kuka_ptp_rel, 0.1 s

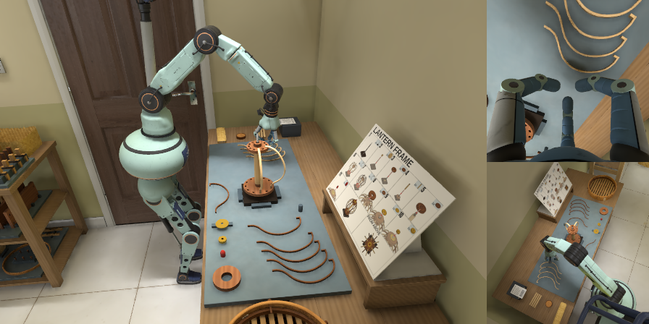R joints 15 37 94 10 52 -19, 492 -104 136, -10 14 -99, 99 -5 -10, 26, tips 0 -21 132, 18 11 133, -18 10 132. Torso joints 307. Base. Camera 311 -1452 851, 4 85 -52, 100 -7 -5

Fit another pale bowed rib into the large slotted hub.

PTP_REL {A1 -1.53, A2 1.58, A3 0.63, A4 -2.20, A5 -4.08, A6 7.01}
GRIP(25.5)
